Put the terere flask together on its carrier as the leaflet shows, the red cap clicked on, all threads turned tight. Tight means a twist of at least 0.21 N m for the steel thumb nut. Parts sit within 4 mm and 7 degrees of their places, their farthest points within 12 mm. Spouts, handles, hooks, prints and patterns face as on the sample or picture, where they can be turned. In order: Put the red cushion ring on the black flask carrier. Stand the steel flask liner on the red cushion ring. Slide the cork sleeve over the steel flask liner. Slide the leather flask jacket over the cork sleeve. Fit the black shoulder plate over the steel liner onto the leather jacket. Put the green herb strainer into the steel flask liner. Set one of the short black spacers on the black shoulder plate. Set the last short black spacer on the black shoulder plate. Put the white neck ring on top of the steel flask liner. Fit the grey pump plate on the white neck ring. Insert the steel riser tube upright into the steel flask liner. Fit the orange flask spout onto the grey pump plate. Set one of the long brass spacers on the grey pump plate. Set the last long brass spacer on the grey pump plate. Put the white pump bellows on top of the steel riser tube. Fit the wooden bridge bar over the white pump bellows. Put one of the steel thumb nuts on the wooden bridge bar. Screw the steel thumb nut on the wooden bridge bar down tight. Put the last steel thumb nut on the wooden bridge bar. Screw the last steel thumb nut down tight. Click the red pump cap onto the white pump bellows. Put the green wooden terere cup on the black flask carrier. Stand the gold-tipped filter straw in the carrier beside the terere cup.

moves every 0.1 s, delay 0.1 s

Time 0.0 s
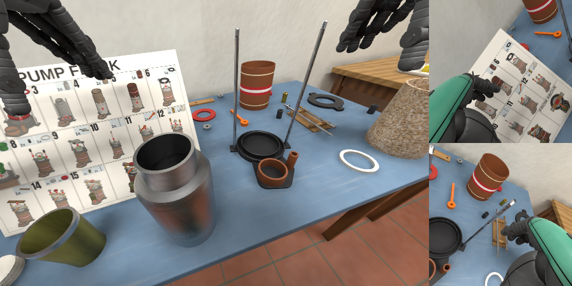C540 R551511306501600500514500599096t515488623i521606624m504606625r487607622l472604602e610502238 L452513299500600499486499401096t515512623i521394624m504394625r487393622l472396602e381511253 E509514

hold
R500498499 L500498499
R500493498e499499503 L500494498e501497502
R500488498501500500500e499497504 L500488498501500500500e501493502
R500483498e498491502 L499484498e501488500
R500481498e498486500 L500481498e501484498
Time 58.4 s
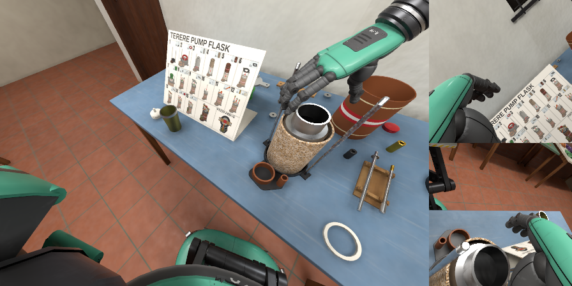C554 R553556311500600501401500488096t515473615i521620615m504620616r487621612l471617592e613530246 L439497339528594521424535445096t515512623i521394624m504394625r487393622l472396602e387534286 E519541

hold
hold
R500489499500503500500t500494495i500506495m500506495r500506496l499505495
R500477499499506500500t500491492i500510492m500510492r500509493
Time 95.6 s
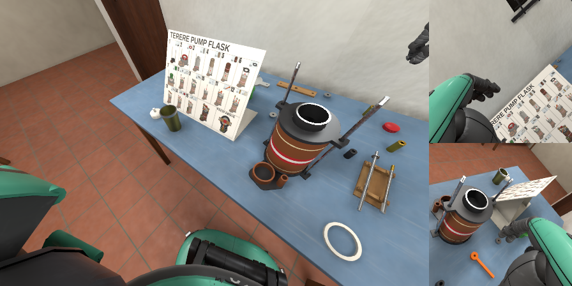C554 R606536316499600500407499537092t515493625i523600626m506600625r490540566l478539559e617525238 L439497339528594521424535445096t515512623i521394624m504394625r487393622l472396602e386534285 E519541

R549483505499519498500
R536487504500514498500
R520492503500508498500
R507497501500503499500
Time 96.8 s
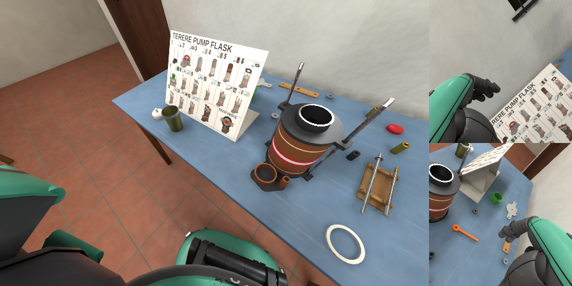C554 R629528318499600500422499563092t515493625i523600626m506600625r490540566l478539559e612516243 L439496339528594521424535445096t515512623i521394624m504394625r487393622l472396602e385534287 E519541

B528544557
B530550565
B531553568
B531552567
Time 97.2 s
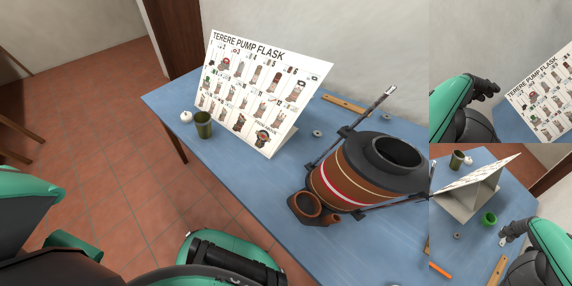C554 R629528318500600499422500563092t515493625i523600626m506600625r490540566l478539559e613516242 L439496339528594521424535445096t515512623i521394624m504394625r487393622l472396602e386534285 E519541

B529548563
B525541555
B520532543
B514521528
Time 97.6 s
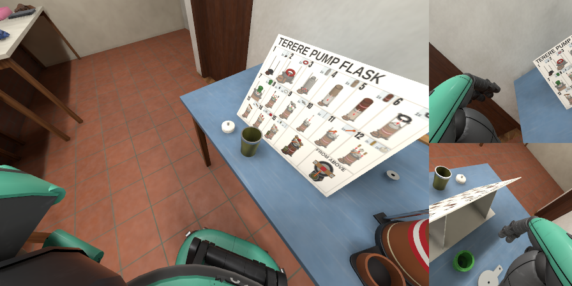C554 R629528318500600499422501563092t515493625i523600626m506600625r490540566l478539559e614516241 L439497339528594520424535445096t515512623i521394624m504394625r487393622l472396602e387533285 E519541

B507509513
hold
hold
hold
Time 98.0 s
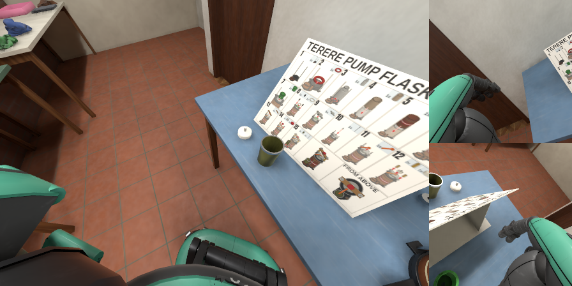C554 R629528318500600499422501563092t515493625i523600626m506600625r490540566l478539559e613516242 L439497339529594521424535445096t515512623i521394624m504394625r487393622l472396602e387534285 E519541

hold
hold
hold
hold
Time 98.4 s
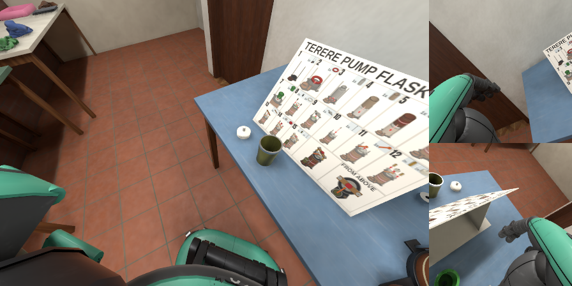C554 R629528318500600499422500563092t515493625i523600626m506600625r490540566l478539559e613516242 L439497339528594521424535445096t515512623i521394624m504394625r487393622l472396602e387534285 E519541

hold
hold
hold
R499510500
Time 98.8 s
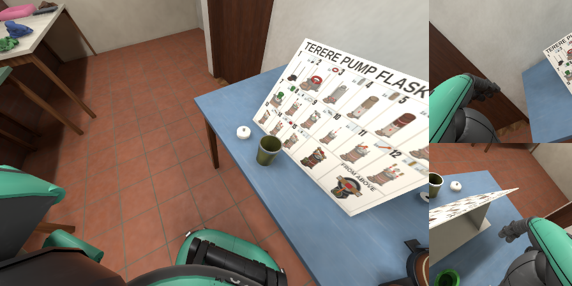C554 R629528318500600500422500563092t515493625i523600626m506600625r490540566l478539559e613516242 L439496339528594521424535445096t515512623i521394624m504394625r487393622l472396602e386534286 E519541

R499523500
R499540501
R498552502
R498560501
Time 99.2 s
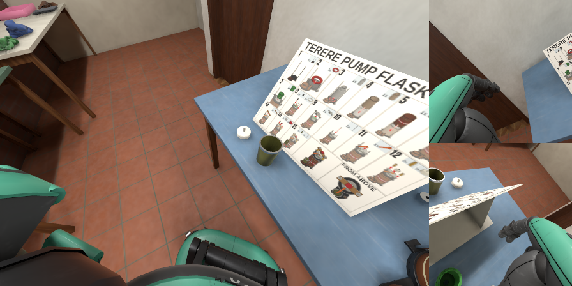C554 R628537319500600500422500563092t515493625i523600626m506600625r490540566l478539559e616522239 L439496339528594521424535445096t515512623i521394624m504394625r487393622l472396602e387534286 E519541

R499561501e508525481
R499562500
R499562499
R500561498
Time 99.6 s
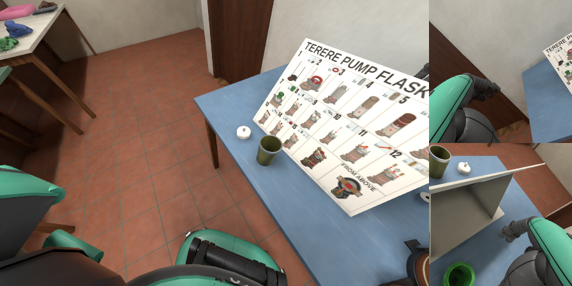C554 R627563319500600499422500563092t515493625i523600626m506600625r490540566l478539559e620533232 L439496339528594521424535445096t515512623i521394624m504394625r487393622l472396602e387534286 E519541

R501556498
R500544499501499499500
R500530500
R500515500e500502500
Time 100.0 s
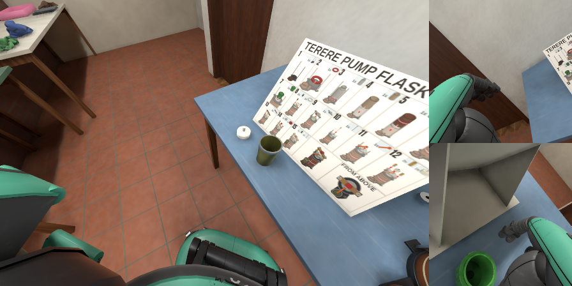C554 R627586318500600500422500562092t515493625i523600626m506600625r490540566l478539559e620542229 L439496339528594521424535445096t515512623i521394624m504394625r487393622l472396602e386534285 E519541

R500505500
hold
hold
R500509500
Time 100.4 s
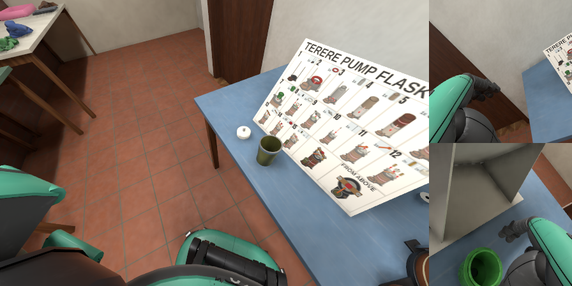C554 R627591319500600500422500562092t515493625i523600626m506600625r490540566l478539559e620542229 L439496339528594521424535445096t515512623i521394624m504394625r487393622l472396602e387534285 E519541

R499519500
R499523500
R500518500500501500500
R500511500
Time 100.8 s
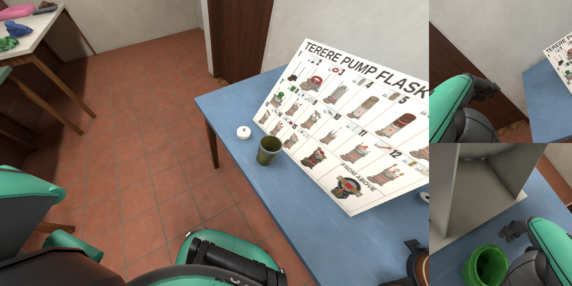C554 R627597319500600500422500562092t515493625i523600626m506600625r490540566l478539559e619545229 L439496339528594521424535445096t515512623i521394624m504394625r487393622l472396602e387534285 E519541

R500503500500500500500
hold
R500499499
Rt500501500i500498500m500497500
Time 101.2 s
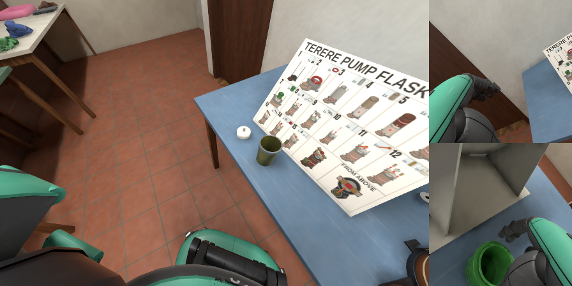C554 R627600319500600500422500562092t515493625i523600626m506600625r490540566l478539559e619546229 L439496339528594521424535445096t515512623i521394624m504394625r487393622l472396602e387534285 E519541

Rt500503500i500496500m500495500
Rt500503500i500496500m500495500
Rt500503500i501496500m500495500
Rt500503500i501496500m500495500
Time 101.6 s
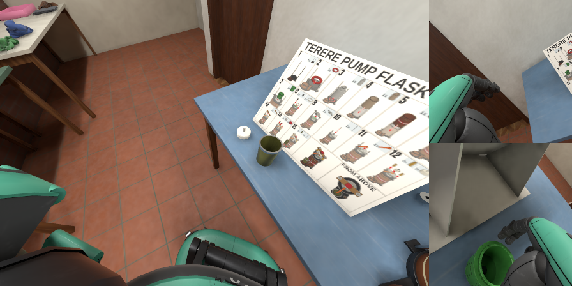C554 R627600319500600500422500562085t515496625i523596626m506596625r490540566l478539559e619546229 L439496339528594521424535445096t515512623i521394624m504394625r487393622l472396602e387534285 E519541

Rt500503500i500496500m500495500
Rt500503500i500496500m500495500
Rt500503500i500496500m500495500
Rt500503500i500496500m500495500
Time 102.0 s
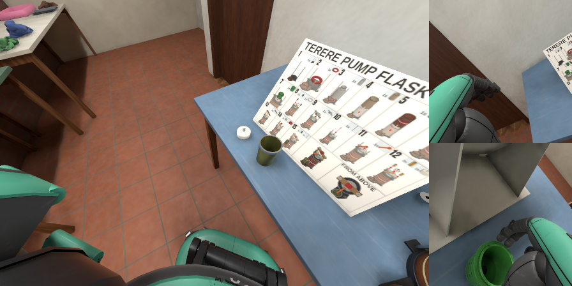C554 R627600319500600500422500562076t515500625i524591626m506590625r490540566l478539559e619546229 L439496339528594521424535445096t515512623i521394624m504394625r487393622l472396602e387534285 E519541

Rt500503500i500496500m500495500
Rt500498500i500496500m500500499
Ri500496500m500501500
Ri500496500
Rt500499500i500496500
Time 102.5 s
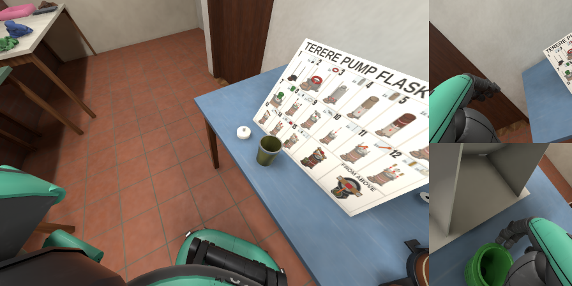C554 R627600319500600500422500562072t515499625i524584626m506587625r490540566l478539559e619546229 L439496339528594521424535445096t515512623i521394624m504394625r487393622l472396602e387534285 E519541

Rt500506501i500499500m500497500r500500499
R500500500t500513501i499496500m500493499r500500497l501500498
Rt500519501i499493500m500491499
Ri499492499r500500497l501501497
R500498500t501516500i499491499m500492499r500500497
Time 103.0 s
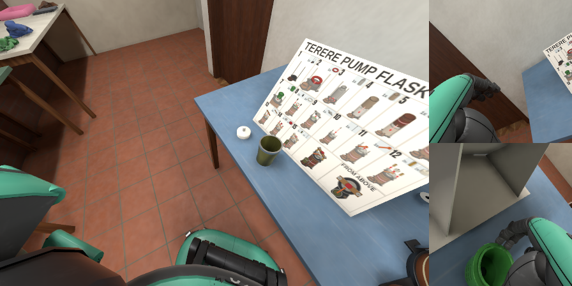C554 R627600319500600500422500562068t515502625i524584626m506585625r490540564l479539558e619546229 L439496339528594521424535445096t515512623i521394624m504394625r487393622l472396602e387534285 E519541

R500490500r500500497l501500498
R500481500r500500497l500500498
R500477500t500516499i500492499m500492499r500500497l500500498
R500478500t500513497i500490499m500490499r500501497l500500498
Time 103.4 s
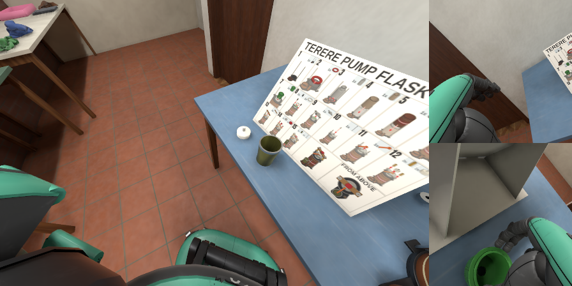C554 R627596319500600500422500562049t516513625i523577625m506578624r490540561l479540555e619545229 L439496339528594521424535445096t515512623i521394624m504394625r487393622l472396602e386534285 E519541

R500485500t500513497i500489499m500489499r500501497l500501498
Rt499500500i501499501m500500501r500500507l500499506
Rt499499502i501499502m500498502
Rt499500501i500499501
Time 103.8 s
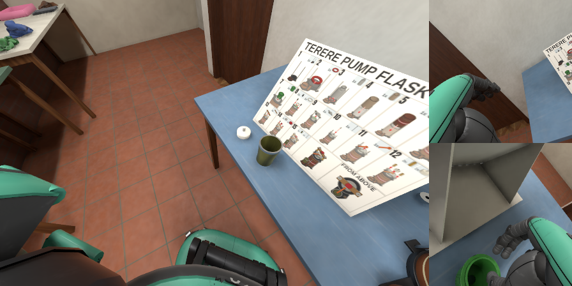C554 R627589319500600500422500562026t516527623i523567624m506568624r490540560l478540554e620543229 L439496339528594521424535445096t515512623i521394624m504394625r487393622l472396602e387534286 E519541

Rt500503500i500495500m500496500
Rt500505500i500494500m500495500
Rt500504500i500495500m500495500
Rt500504500i500494500m500495500
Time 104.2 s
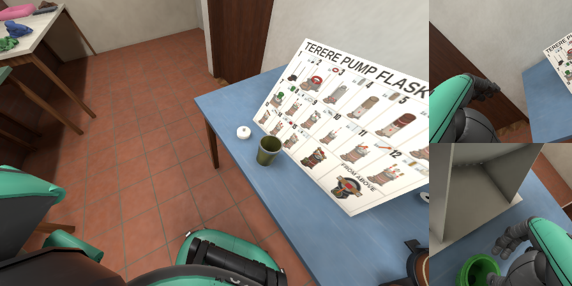C554 R627590319500600500422500562023t515527624i524564626m506566625r490540566l478539560e620543229 L439496339528594521424535445096t515512623i521394624m504394625r487393622l472396602e387534285 E519541

Rt500504500i500494500m500495500
Rt500504500i500494500m500495500
Rt500504500i500494500m500495500
Rt500504500i500494500m500495500
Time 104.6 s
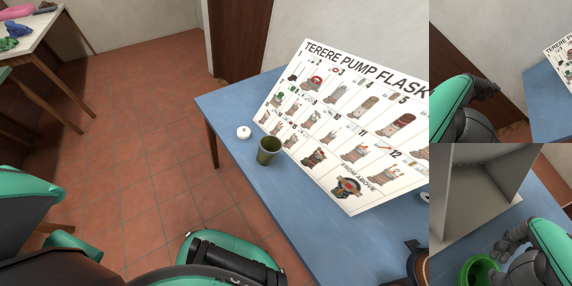C554 R627590319500600500422500562011t515532624i524557626m506559625r490540566l478539560e620543229 L439496339528594521424535445096t515512623i521394624m504394625r487393622l472396602e387534285 E519541

Rt500504500m500495500
R500499500i500498499m500497500
R503494498t500495500i500511499m500508500
R508486496500501500500t500489500i501517500m500515500
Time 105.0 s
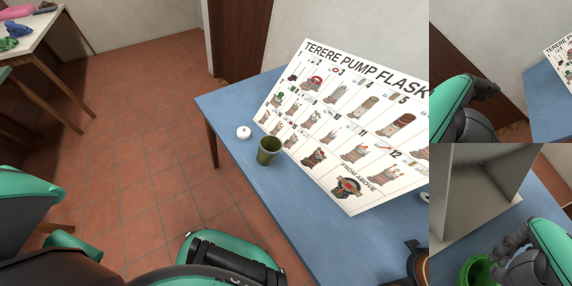C554 R627590319500600500422500562001t515536624i524551626m506554625r490540566l478539560e620543229 L439496339528594521424535445096t515512623i521394624m504394625r487393622l472396602e387534285 E519541

R508491496t500484500i500518500m500519500
R504508497t500482500i499519500m500518500
R501516499t500482500i499519500m500517500
Rt500482500i500519500m500517500
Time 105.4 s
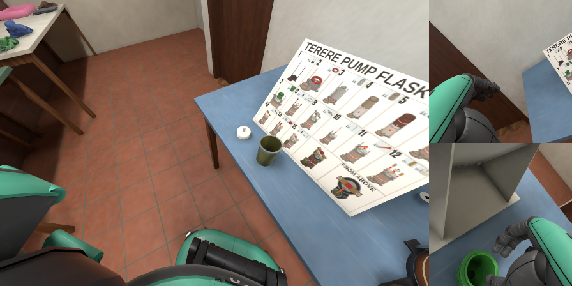C554 R630588317500600500422500563037t515521624i524572625m506574625r490540566l478539560e620542228 L439496339528594521424535445096t515512623i521394624m504394625r487393622l472396602e387534286 E519541

R500501500t500482500i500518500m500517500
Rt500484500i500513500m500516500
Ri500510500
hold
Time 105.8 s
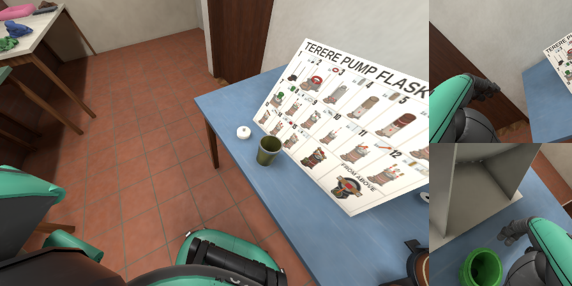C554 R630590317500600500422500563083t515497625i524595626m506596626r490540566l478539560e620543228 L439496339528594521424535445096t515512623i521394624m504394625r487393622l472396602e387534285 E519541

R500507500
R500516500
R500521500
R500521500500501500500
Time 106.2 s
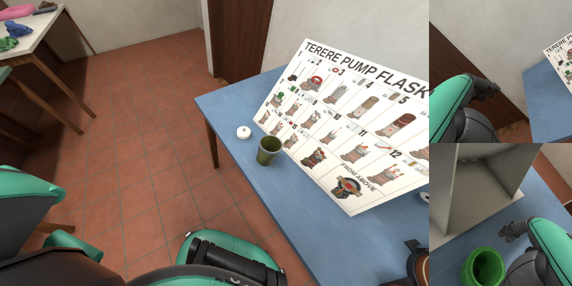C554 R630593317500600500422500563093t515493625i524601626m506600626r490540566l478539560e620544228 L439496339528594521424535445096t515512623i521394624m504394625r487393622l472396602e387534285 E519541

R500514500
R500506499
hold
hold
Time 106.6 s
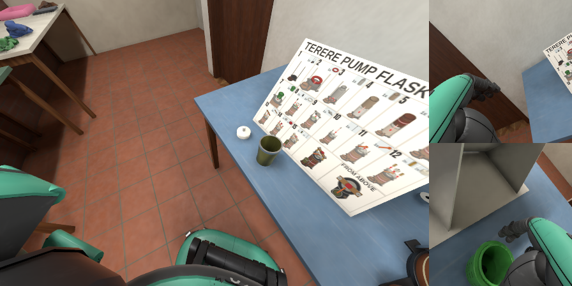C554 R630600317500600500423500564093t515493625i524601626m506600626r490540566l478539560e619546228 L439496339528594521424535445096t515512623i521394624m504394625r487393622l472396602e386534285 E519541

Rt500499500
Rt500504500i500496500m500496500
Rt500504500
Rt500503500i500496500m500496500
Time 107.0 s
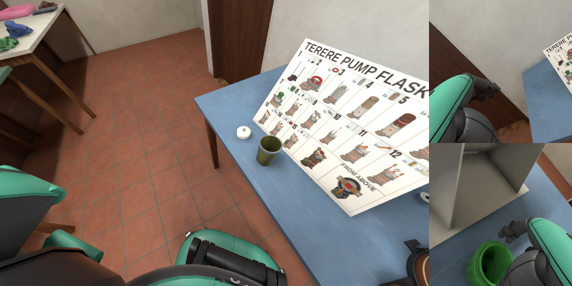C554 R630600317500600500423500564089t515494625i524598626m506598626r490540566l478539560e619546228 L439496339528594521424535445096t515512623i521394624m504394625r487393622l472396602e387534285 E519541

Ri500497500m500496500
Ri500497500m500496500
Rt500497500i500497500m500495500
Rt500494499i500497500m500495500
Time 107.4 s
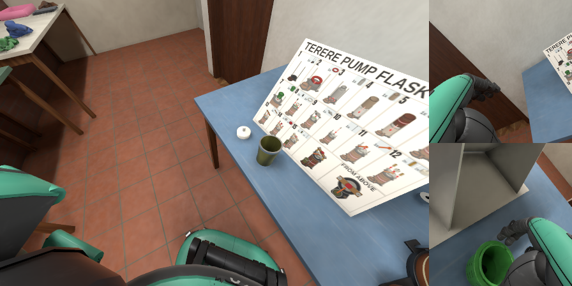C554 R630600317500600500423500564082t515497625i524594626m506593626r490540566l478539560e619546228 L439496339528594521424535445096t515512623i521394624m504394625r487393622l472396602e387534285 E519541

Ri500497500m500495500
Ri500497500m500495500
Ri500497500m500495500
Ri500497500m500495500
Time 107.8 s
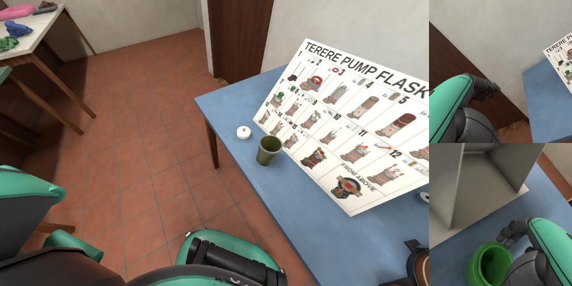C554 R630600317500600500423500564082t515491624i524590626m506587626r490540566l478539560e619546228 L439496339528594521424535445096t515512623i521394624m504394625r487393622l472396602e387534285 E519541

Ri500497500m500495500
Ri500497500m500495500
Ri500497500m500495500
Ri500496500m500495500
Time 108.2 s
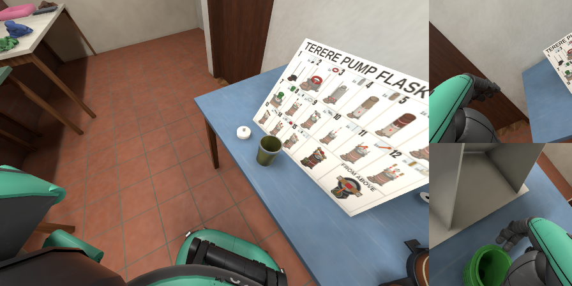C554 R630600317500600500423500564077t515491624i524586626m506581626r490540566l478539560e619546228 L439496339528594521424535445096t515512623i521394624m504394625r487393622l472396602e387534285 E519541

Rm500494500
Ri500496500m500494500
R500500500i500496499m500499499
Ri500496499
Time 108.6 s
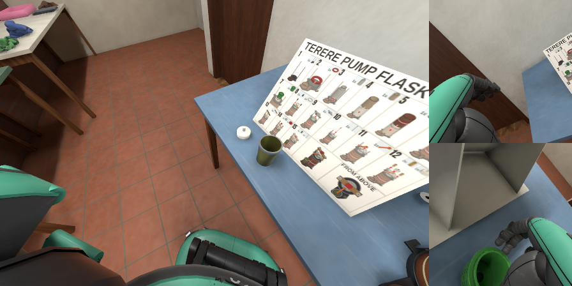C554 R630600317500600500423500564073t515490624i524582626m506575626r490540566l478539560e619546228 L439496339528594521424535445096t515512623i521394624m504394625r487393622l472396602e387534285 E519541

Ri500495500
Ri500496500
Ri500495500
Ri500495500
Rt500506501i500499500m500499500
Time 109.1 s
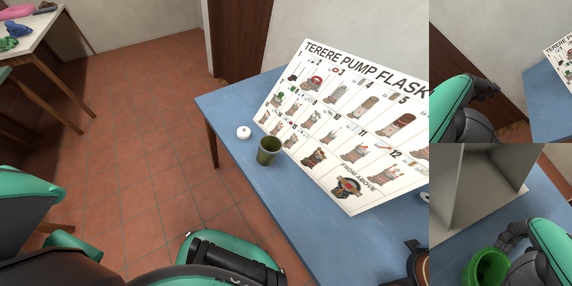C554 R630600317500600500423500564071t515490624i524575625m506576625r490540566l478539560e619546228 L439496339528594521424535445096t515512623i521394624m504394625r487393622l472396602e387534285 E519541

Rt500513503i500497500m500496500r500501498l501501498
Rt500520504i499494499m500493499r500500497
Rt500519503i499491498m500492498r500500497l501500497
Ri499490498m500491497r500500497l500500498
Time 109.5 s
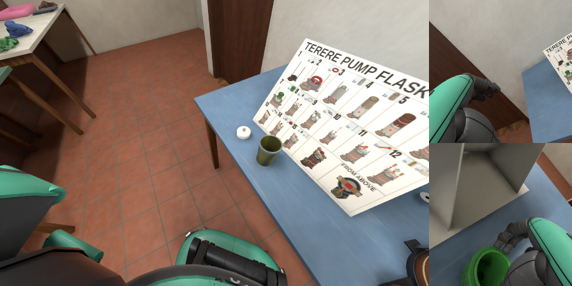C554 R630600317500600500423500564068t515493625i524576625m506576625r490540564l479540558e619546228 L439496339528594521424535445096t515512623i521394624m504394625r487393622l472396602e387534286 E519541

R500494500m500491498r500500497l500500498
R500485500i499491499m500492498r500500497l500500498
R500478500t501517502i499493499r500500497l501501498
R500477500t501512500i500496499m500496499l501501498
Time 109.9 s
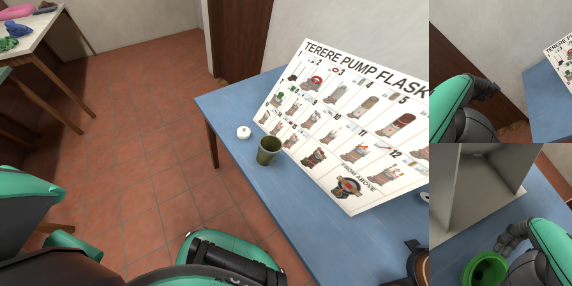C554 R630596317501600500423501564047t515507627i523568624m506569623r490540560l479540555e619545228 L439496339528594521424535445096t515512623i521394624m504394625r487393622l472396602e387534285 E519541

R500481500t500507499i500497500m500497500r500501497l500501498
Rt499486497i501502501m500502502r500500507l500499506
Rt499489498i501500502m500499503
Rt500494498i500499501
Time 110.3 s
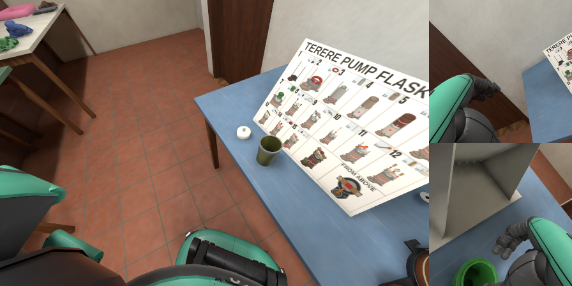C554 R630590317501600500423500564046t515507625i524567625m506567624r491540562l479540557e620543228 L439496339528594521424535445096t515512623i521394624m504394625r487393622l472396602e387534286 E519541

Rt500503499i500496500m500496500
Rt500506500i500495500m500494500
Rt500508500i500495500m500494500
Rt500509500i500495500m500495500
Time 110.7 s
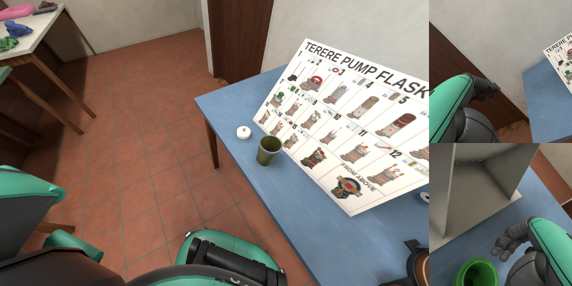C554 R630590317500600500423500564040t515508624i524562625m506562626r490540566l479539560e620543228 L439496339528594521424535445096t515512623i521394624m504394625r487393622l472396602e387534285 E519541

Rt500508500i500495500m500494500
R500499500t500508500i500495500m500494500
Rt500507500i500495500m500494500
Rt500507500i500494500m500495499
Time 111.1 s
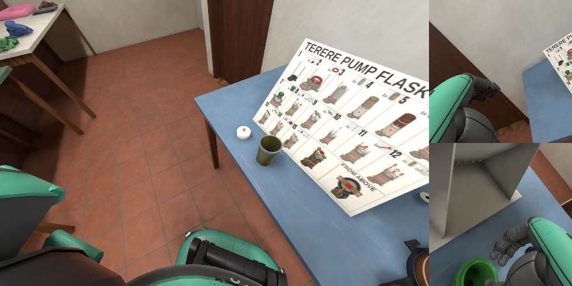C554 R630590317500600500423500564022t515518624i524556626m506555626r490540566l479539560e620543228 L439496339528594521424535445096t515512623i521394624m504394625r487393622l472396602e387534285 E519541

Rt500507500i500495500
Rt500507500m500498500
Rt500507500
Rt500507500
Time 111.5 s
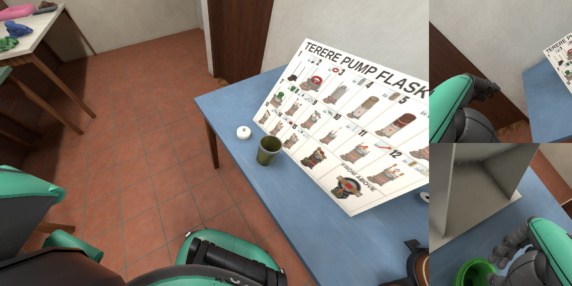C554 R630590317500600500423500564009t515527624i524551626m506551625r490540566l479539560e620543228 L439496339528594521424535445096t515512623i521394624m504394625r487393622l472396602e387534285 E519541

Rt500507500
R501498498t500504500i500509500m500510500
R507490494t500496500i500510499m500515500
R511486490t500489500i501519500m500518500
